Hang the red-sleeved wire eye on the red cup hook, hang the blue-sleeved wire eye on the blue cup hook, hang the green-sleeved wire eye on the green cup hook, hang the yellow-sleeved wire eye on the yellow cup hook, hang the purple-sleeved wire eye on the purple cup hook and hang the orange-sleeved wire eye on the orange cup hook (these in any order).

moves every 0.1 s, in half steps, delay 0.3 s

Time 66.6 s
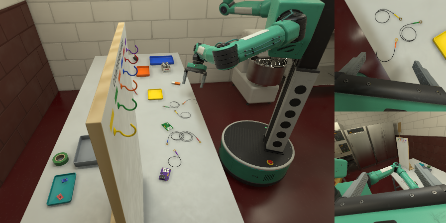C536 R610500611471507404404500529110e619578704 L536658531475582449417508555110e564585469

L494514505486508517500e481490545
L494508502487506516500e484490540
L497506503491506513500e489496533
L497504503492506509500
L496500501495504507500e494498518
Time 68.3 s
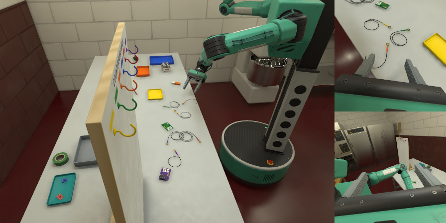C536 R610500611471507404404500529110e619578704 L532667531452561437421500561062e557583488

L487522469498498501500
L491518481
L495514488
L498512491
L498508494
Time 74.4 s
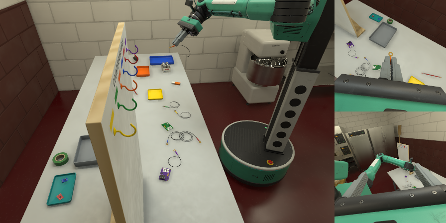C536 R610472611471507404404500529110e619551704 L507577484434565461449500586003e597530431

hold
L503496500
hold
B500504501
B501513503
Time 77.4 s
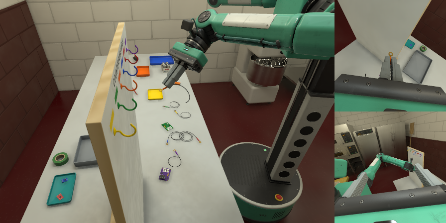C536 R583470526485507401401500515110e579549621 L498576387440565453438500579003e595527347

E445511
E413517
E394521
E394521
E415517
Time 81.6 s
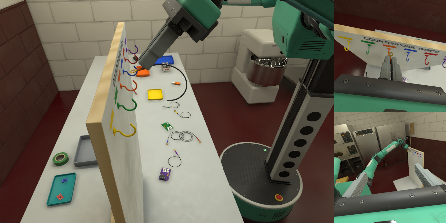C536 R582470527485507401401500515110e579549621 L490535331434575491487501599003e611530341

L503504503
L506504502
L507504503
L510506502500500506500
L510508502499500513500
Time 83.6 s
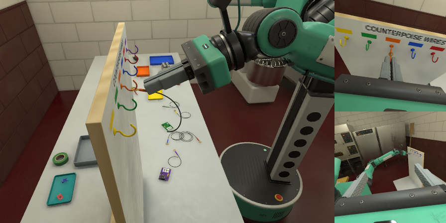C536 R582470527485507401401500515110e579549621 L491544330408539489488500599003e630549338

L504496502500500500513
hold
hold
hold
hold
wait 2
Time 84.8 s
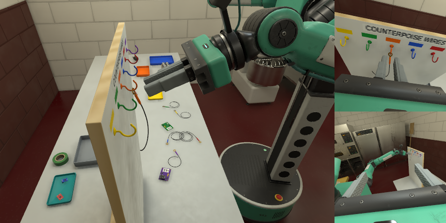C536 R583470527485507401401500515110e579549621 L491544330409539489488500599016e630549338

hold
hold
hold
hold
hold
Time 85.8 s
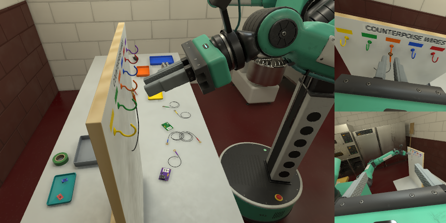C536 R583470527485507401401500515110e579549621 L491544330409539489488500599016e630549338

L522550587505532489500e510514502
L502558598503532488500e496502500
L488560601502532490500e481488499
L485562600501530492500
L483560599503526493500
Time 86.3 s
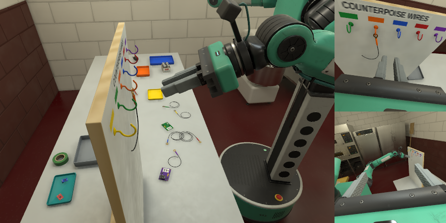C536 R583470527485507401401500515110e579549621 L498552342411545507507497600016e636554338

L482560596502524494500
L481562594502524494500
L480562591502522496500
L480564591501520498500
L483566593501518498500
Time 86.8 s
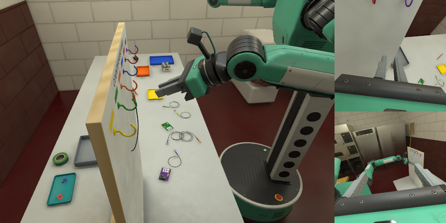C536 R583470527485507401401500515110e579549621 L494569369419551530532495595016e630548338

L487568588503516499500
Re500502496 L490570587502514501500e436484514
L495572585501510503500e435496516
L499576586503508503500e434502518
L502572583504506506500
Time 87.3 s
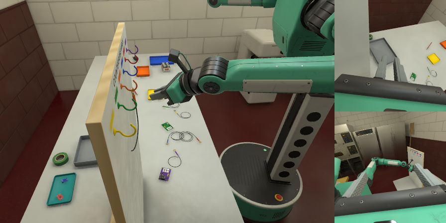C536 R582470527485507401401500515110e579549621 L488588393427552545548493587016e614538340

L508574581503504508500
L510574580503502508500
L513572579503500508500e424506538
L517570579502496505500e430524538
L521570580502494505500e442544535
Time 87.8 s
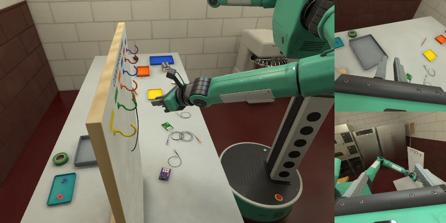C536 R582470527485507401401500515110e579549621 L487609415428548551554493584016e598539345

L523570581500492504500e443552539
L523566585500492504500e440554546
L524562588499492502500e437550554
L526560589497490501500
L523554590496490498500
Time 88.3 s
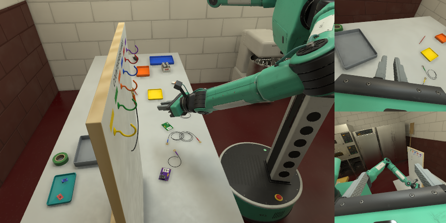C536 R583470527485507401401500515110e579549621 L491629436424543549552494586016e581546355

L524554592495490496500
L525550591495490496500
L526548593495488496500e441544590
L526546593496488494500e445542596
L527546596495488491500
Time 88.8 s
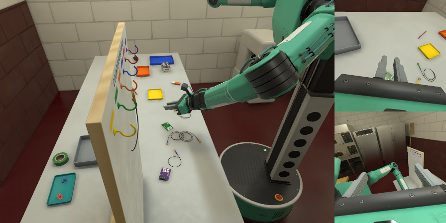C536 R582470527485507401401500515110e579549621 L498646460420545541544497590016e564559373

L526546595495488491500
L526544595495488491500
L524540588495488491500
L523534579496490494500
L519524560498492495500e491526568
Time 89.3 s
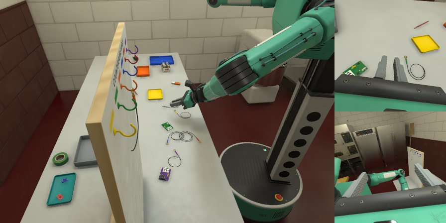C536 R583470527485507401401500515110e579549621 L505659486419551530534498594016e552572398

L511514535
L506506516499498497500
hold
hold
hold
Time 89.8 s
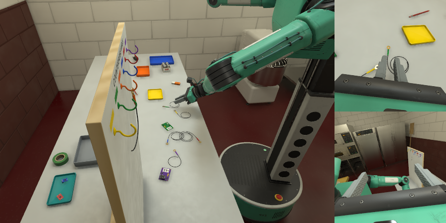C536 R583470528485507401401500515110e579549621 L510668504420556521525500597016e549581418

hold
L501498498
L500498496
L499498493
hold
hold
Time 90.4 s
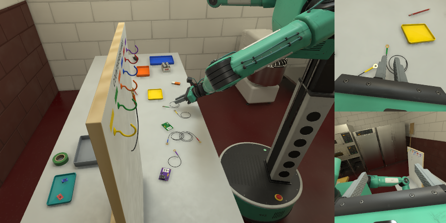C536 R583470527485507401401500515110e579549621 L510668504420557521525500597016e549582419

hold
L495504502
L484508502500498500500
L470516500500496500500
L461522501499496502500
L460524503499496502500
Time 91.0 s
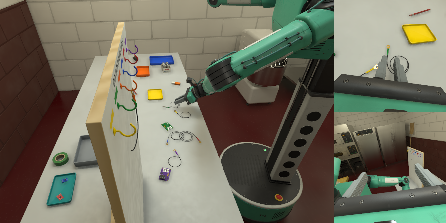C536 R583470527485507401401500515110e579549621 L509669504420557521525500597016e549582419

L466522503
L475520503
L486516503
L493510501
L496506498
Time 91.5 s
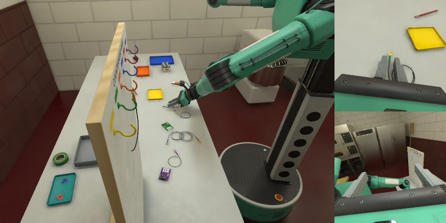C536 R583470527485507401401500515110e579549621 L499675505419556518522500598016e550585424

hold
hold
hold
L501502498501500498484
hold
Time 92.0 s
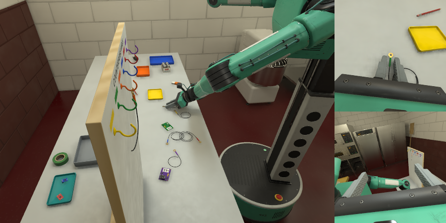C536 R583470527485507401401500515110e579549621 L497677505419556518522500598016e551587426

L502502501502500501500
hold
hold
hold
hold
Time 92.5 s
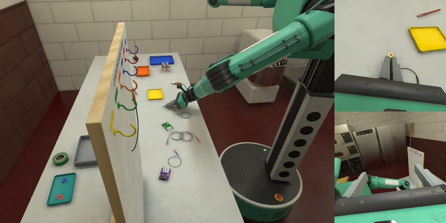C536 R583470527485507401401500515110e579549621 L496677505419556518522500598003e551587426

L503488499
L503472499
L500442496501498498500e482460486
L501418492498496499500
L501400487498496499500
L500396485499496497500
L499392482499494497500
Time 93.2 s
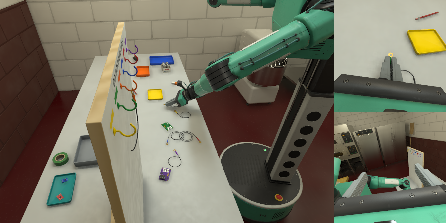C536 R582470528485507401401500515110e579549621 L496672505419556518521499598003e549583423

L498392478499494497500e487428464
L497396471499494497500e490430466
L497398466499494497500e496434462
L497398460500492496500e501432455
L497400455500492496500
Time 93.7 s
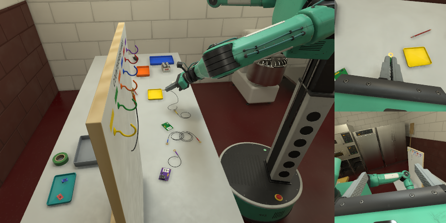C536 R583470527485507401401500515110e579549621 L496644501420559514517500599003e544565414

L494406448499492497500
L493410439499490497500
L492416430499490497500
L492424425499490497500
L491430416497490497500
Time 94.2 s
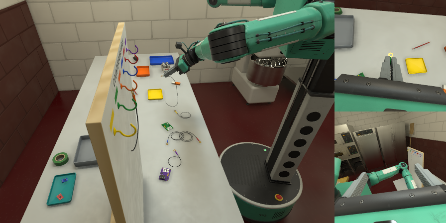C536 R583470527485507401401500515110e579549621 L495617490422561508510500599003e545547401

L489436411497488497500e539456436
L491442407499488497500e545460439
L492448406499490497500
L493454402499490497500
L493454402498490499500
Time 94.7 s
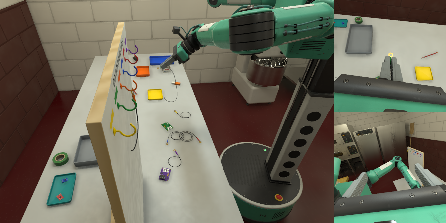C536 R583470527485507401401500515110e579549621 L492597469423564500501501600003e554534383

L494460400498490499500
L496460399499490497500
L499462398499488497500
L500464396498488499500e559494457
L501464399496490498500
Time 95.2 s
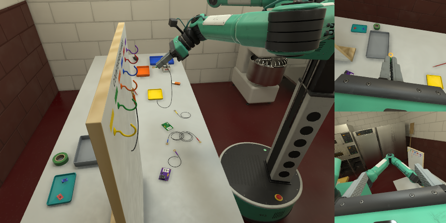C536 R583470527485507401401500515110e579549621 L489585442425565492491502600003e570529365

L505464398498492499500
L508464397499490497500
L510462398498490499500
L511462401498490499500
L514460400498492499500
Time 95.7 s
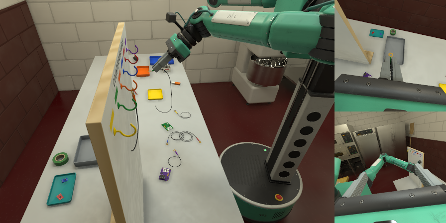C536 R583470527485507401401500515110e579549621 L488576414427567485482503598003e587529351

L516458403498492499500
L519458402498492499500
L521456403499492497500
L522458405499492497500
L523456403498490499500
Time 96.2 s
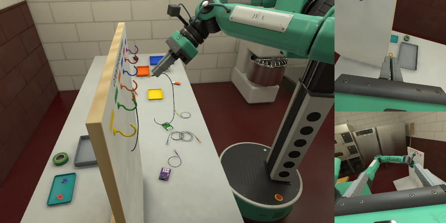C536 R583470527485507401401500515110e579549621 L491566386430568478474504597003e604533343

L524454406498490499500
L524452406498492499500
L524452406499492497500
L522452405499492497500
L519450406498492499500
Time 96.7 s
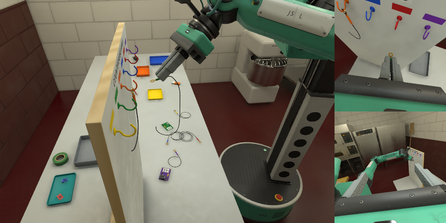C536 R583470527485507401401500515110e579549621 L496555359433569473467505594003e616537339

L516450405498492499500
L509450406499490497500
L493456417499490497500
L479462431498492499500
L473474456498494499500
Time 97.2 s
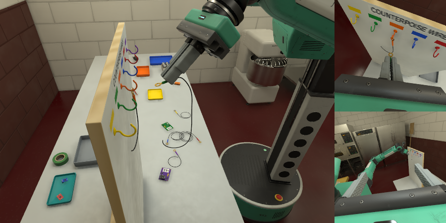C536 R583470527485507401401500515110e579549621 L500543332437570468461506592003e621538338

L475488481498496499500e470478509
L488494497
L499494502
hold
hold
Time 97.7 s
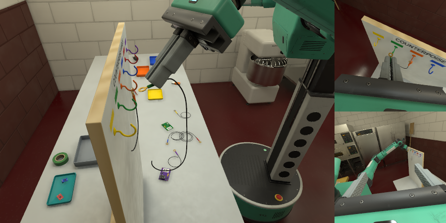C536 R582470527485507401401500515110e579549621 L495536316440572464456507589003e613534340

hold
hold
L502496505
L505496509
L505496509
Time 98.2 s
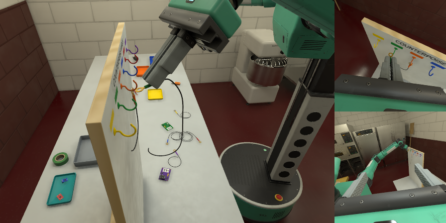C536 R583470527485507401401500515110e579549621 L495535316440572464456508589003e612533340

hold
hold
hold
hold
hold
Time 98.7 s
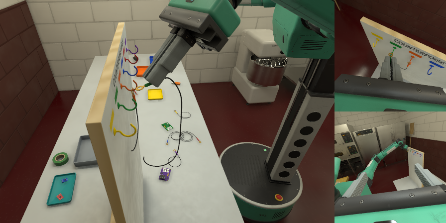C536 R583470527485507401401500515110e579549621 L495535317440572464456508589003e612533340

hold
hold
hold
hold
hold
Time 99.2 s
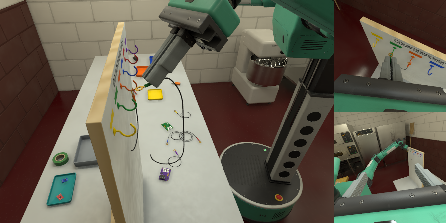C536 R583470527485507401401500515110e579549621 L495535317440572464456508589003e612533340

hold
hold
hold
hold
hold
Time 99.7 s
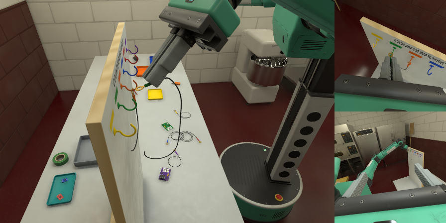C536 R583470527485507401401500515110e579549621 L495535317440572464456508589003e612533340

hold
hold
hold
hold
hold
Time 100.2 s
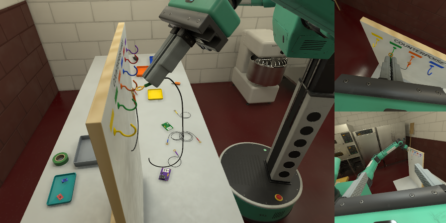C536 R583470527485507401401500515110e579549621 L495535317440572464456508589003e612533340

hold
hold
hold
hold
hold
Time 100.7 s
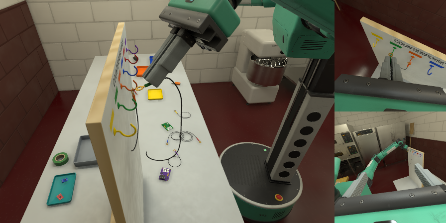C536 R583470527485507401401500515110e579549621 L495535317440572464456508589003e612533340

hold
hold
hold
hold
L497500501
